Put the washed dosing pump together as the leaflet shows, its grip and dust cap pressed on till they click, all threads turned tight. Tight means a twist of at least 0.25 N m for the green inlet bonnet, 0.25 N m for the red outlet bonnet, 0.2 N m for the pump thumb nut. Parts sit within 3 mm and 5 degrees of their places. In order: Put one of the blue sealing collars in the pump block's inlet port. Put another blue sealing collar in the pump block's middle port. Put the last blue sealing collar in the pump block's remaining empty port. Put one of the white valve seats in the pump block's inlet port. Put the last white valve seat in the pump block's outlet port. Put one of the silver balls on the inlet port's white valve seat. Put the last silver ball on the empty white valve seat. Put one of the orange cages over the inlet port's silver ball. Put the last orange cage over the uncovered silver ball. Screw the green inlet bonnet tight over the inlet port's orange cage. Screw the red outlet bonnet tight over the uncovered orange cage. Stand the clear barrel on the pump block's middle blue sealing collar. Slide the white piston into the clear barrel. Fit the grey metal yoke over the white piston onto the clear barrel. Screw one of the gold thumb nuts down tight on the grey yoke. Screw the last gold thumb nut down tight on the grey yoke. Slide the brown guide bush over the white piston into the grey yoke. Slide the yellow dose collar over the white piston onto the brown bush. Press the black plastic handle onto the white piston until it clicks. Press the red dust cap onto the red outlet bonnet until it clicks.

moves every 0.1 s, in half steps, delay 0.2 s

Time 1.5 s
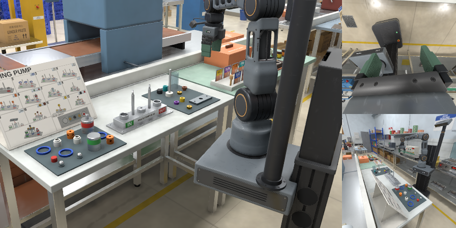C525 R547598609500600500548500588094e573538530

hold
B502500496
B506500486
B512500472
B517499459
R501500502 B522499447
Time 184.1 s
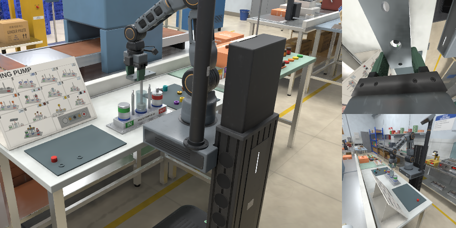C525 R468633619500600500575500433054e527538580

R502542499
R500532500
R500524500
R500522500
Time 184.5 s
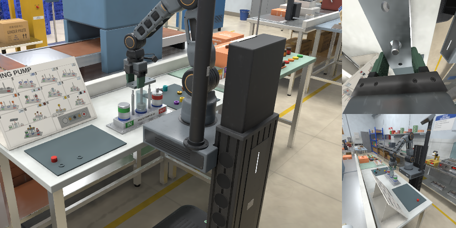C525 R468643619500600501575500433054e522539583

R500524500
R500524500
R500520500
R500510500
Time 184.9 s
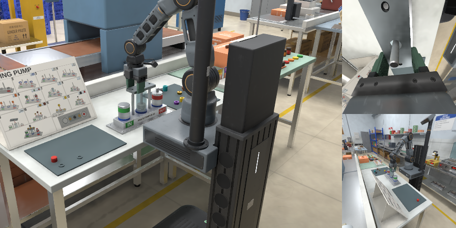C525 R467648619500600501575500433054e518540585

hold
hold
R500498500
hold
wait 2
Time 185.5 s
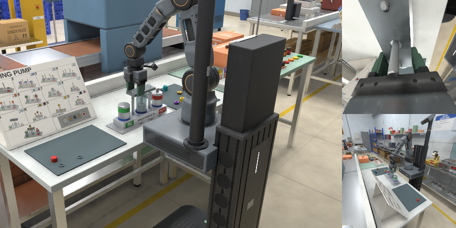C525 R467649619500600501575500433054e518540585

R500500500500500500510
R500500500500500500507
hold
hold
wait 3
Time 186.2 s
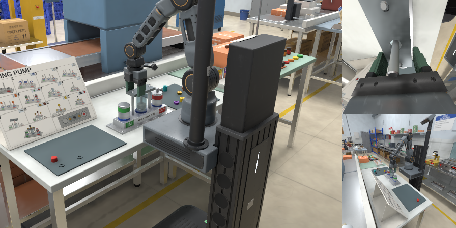C525 R467649619500600501575500433061e518540585

hold
R500484500
R501462502
R501432502
R503408503500498500500
R509396514500490500500
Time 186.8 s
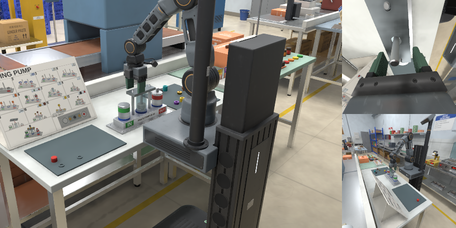C525 R468641619500600501575500433061e523539582

R519398529500482500477
R533422553499466498500
R545452574499452498500
R554476588500444500500
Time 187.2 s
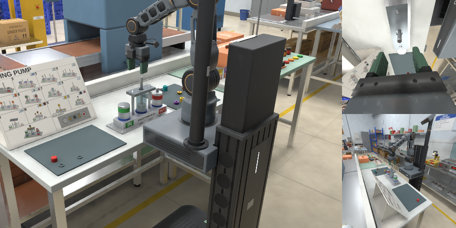C525 R473620627500600501586500449061e532537576

R557494591500442500500
R557502591502438499500
R558504592502436499500
R558514592502434499500
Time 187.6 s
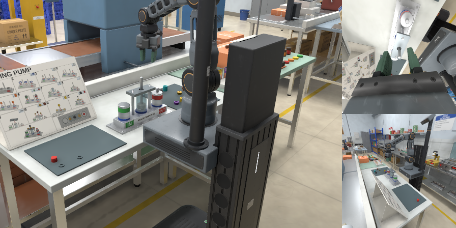C525 R485618647499600500600501491038e530538580

R558530592500432500500
R557556591500432500500
R555578589502432499500
R556590586502432499500
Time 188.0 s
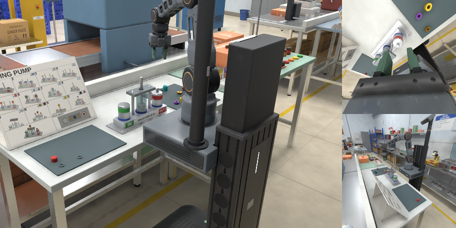C525 R495624664499600500594501534038e527540593

R554594585502432499500
R554596585502430499500
R553598583502428499500
R553598583502428499500
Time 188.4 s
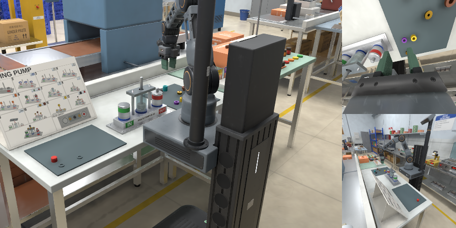C525 R508645684500600499560501580038e525548613

R553596580503430500500
R547596570503438500500
R537590555502450499500
R521570535502468499500
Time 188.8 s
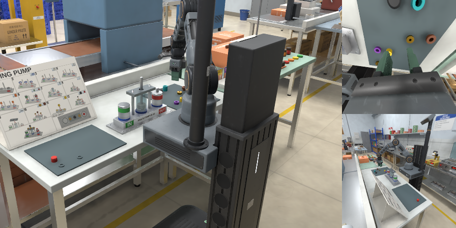C525 R517662699500600500521500598038e526562631

R510546515500486500500
R503522503
R501508502
hold
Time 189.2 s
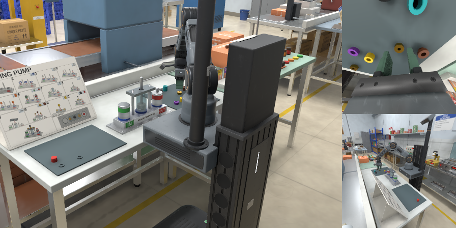C525 R520673703500600500506500600038e527570638

hold
hold
R500508500
R500518500
R500530500
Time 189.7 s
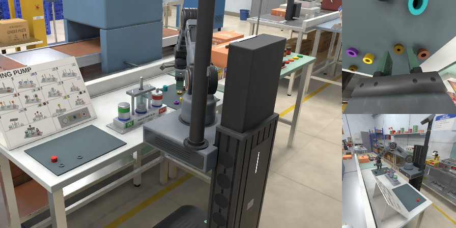C525 R520674704500600500506500600038e527571638

R500536500
R500532500
R500522500
R502512499
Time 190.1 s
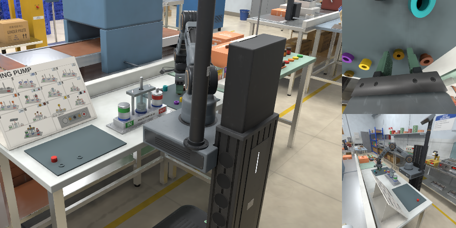C525 R520680704500600500506500600038e527574641

hold
R500500500
R500500500502498499476
hold
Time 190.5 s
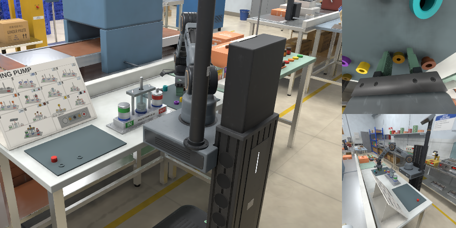C525 R521682704500600500506500600038e527575641

R499500498500500500500
hold
hold
hold
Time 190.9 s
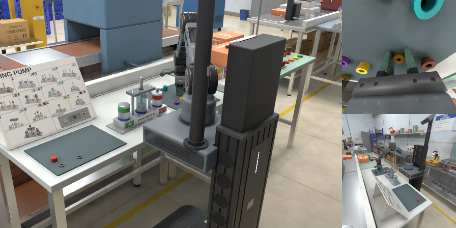C525 R520682703500600500506500600026e527575641

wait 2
R500480500
R499456498500498500500
R493422488500492500500
R483398473500482500500
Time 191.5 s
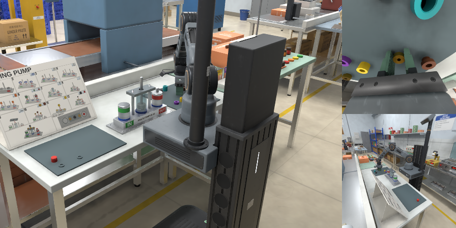C525 R520679703500600500506500600025e527572640

R466388450500466500500
R454390429500452500500
R448396418497444500500
R446398415497440500500
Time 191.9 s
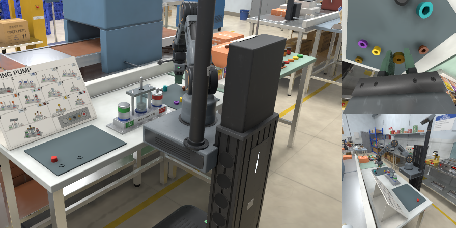C525 R515658696500600501487499599025e525556625

R444398414497438500500
R444400414498438501500
R444400414498436501500
R443408412500432500500
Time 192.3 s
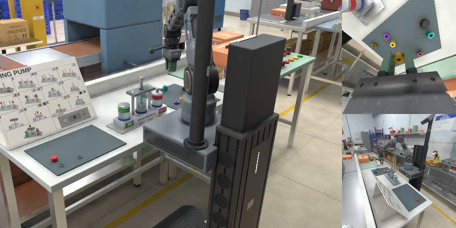C525 R502633675500600501441499581025e525543603

R441428406499426498500
R437456402497422500500
R437480402497418500500
R437494402498416501500
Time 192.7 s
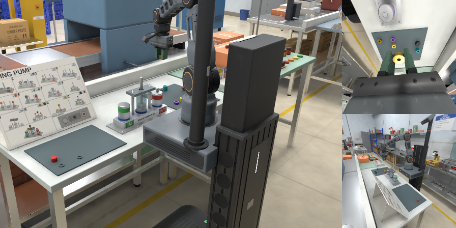C525 R492619658501600501412500547025e528538586

R436500400498414501500
R437502402498414501500
R437506404497412500500
R439516407499414498500
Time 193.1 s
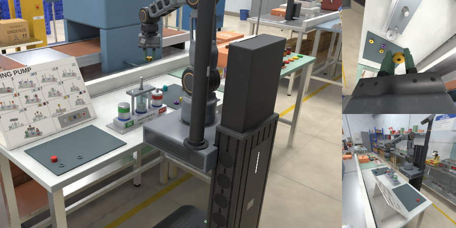C525 R478617636500600501401500486025e532537577

R450540424498430501500
R463566442498448501500
R479586468498470501500
R490592488498488501500
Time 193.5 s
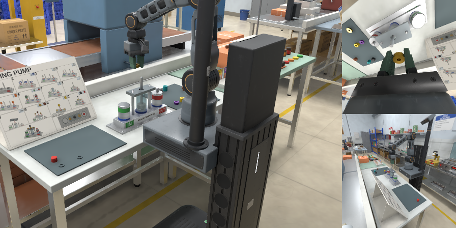C525 R466625617500600501426501433025e530537577

R497574497500496500500
R500544500
R500520500
R500506500
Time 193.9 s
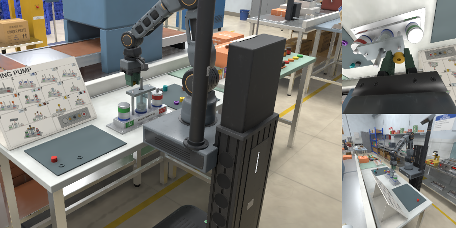C525 R465640616500600500430500428025e522539582

hold
hold
hold
R500504503
R498510501
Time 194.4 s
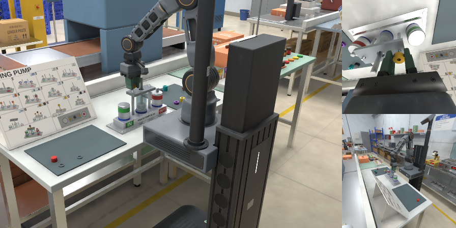C525 R465641615500600501430500428025e522539582

R498512501
R500510500
R500512500
R500514500
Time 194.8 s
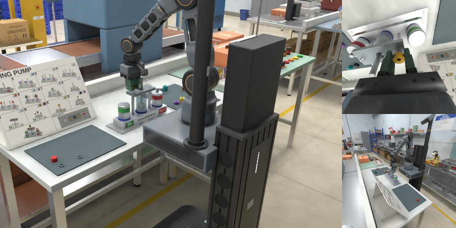C525 R465643616500600500430500428025e520539583

R500510500
hold
hold
R500504500500546503500
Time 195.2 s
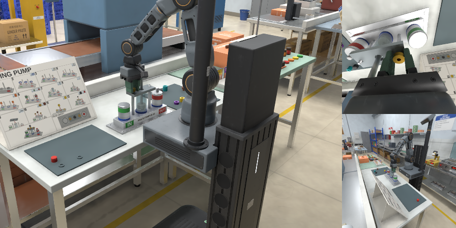C525 R465645616500600500430500428025e519539583

R500504500500592503500
R500504500498612501500
R500504500498612501500
R500504500500614500500
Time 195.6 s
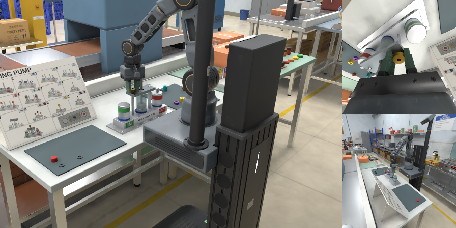C525 R465645616499600501404500473025e519539583

R500504500500612500500
R500504500498612501500
R500502500498612501500
R501502502500612500500
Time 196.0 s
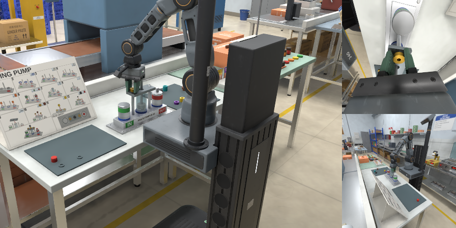C525 R465645616499600500421499562025e519539583

R501502502500614500500
R501502502500614500500
R501502502500612500500
R501504502498612501500
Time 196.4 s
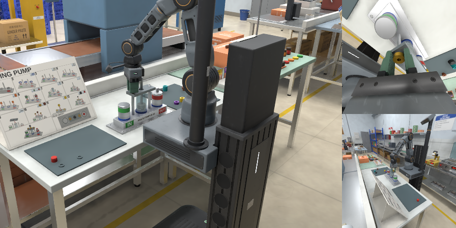C525 R465645616500600501483499598025e519539583

R501504502498612501500
R501502502500612500500
R501502502500612500500
R501504502500612500500
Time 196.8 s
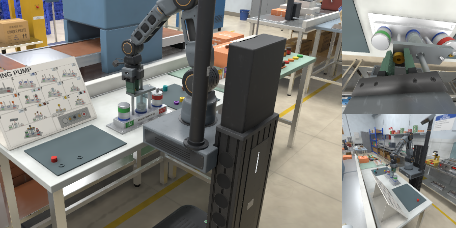C525 R465646616500600501561500579025e519539583

R501504502498614501500
R501502502498612501500
R501502502500614500500
R501502502500612500500
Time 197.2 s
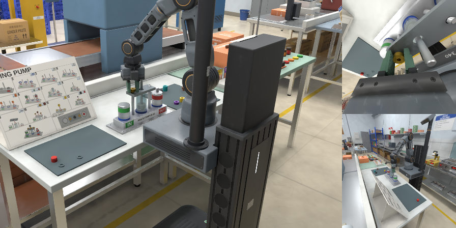C525 R465646616499600500600501508025e519539583

R501502502498612501500
R501502502500612500500
R501502502500612500500
R501502502500612500500
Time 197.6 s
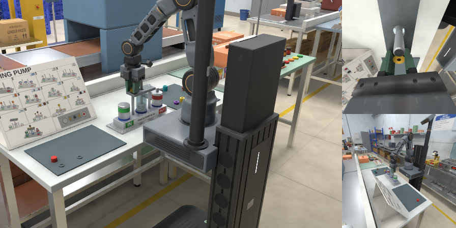C525 R465646616500600500573501432025e519539583

R501502502500612500500
R501502502500612500500
R500504500500606500510
R500504500500566500509
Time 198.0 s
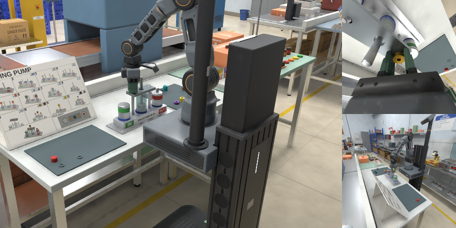C525 R465646616500600500499500400025e519539583

hold
hold
R501498502500492500500
R501498502500454500500
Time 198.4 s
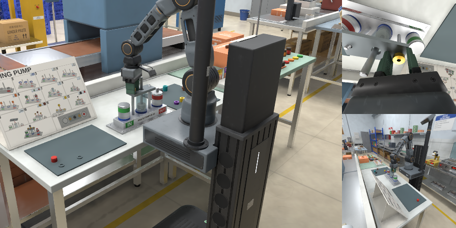C525 R465646616500600500471500404034e519539584

R500500500500414500500
R500500500500394500500
R500500500500388500500
R501500502500388500500
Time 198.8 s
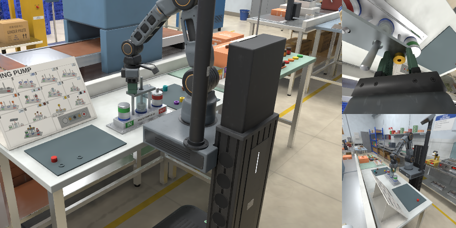C525 R465646616500600501523501403034e519539584

R500500500500388500500
R500500500500388500500
R500500500500390500500
R500500500500388500500
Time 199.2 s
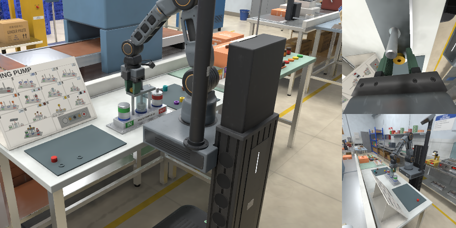C525 R465646616499600500592501461034e519539584

R500500500500388500500
R500500500500388500500
R500500500500388500500
R500500500502388499500
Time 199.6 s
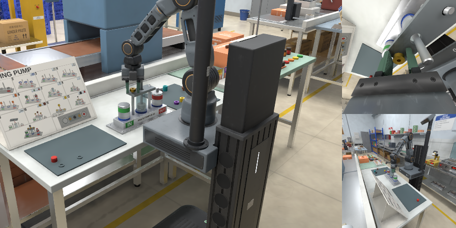C525 R465646616499600500595501533034e519539584

R500500500502388499500
R500500500500390500500
R500500500500388500500
R500500500500388500500
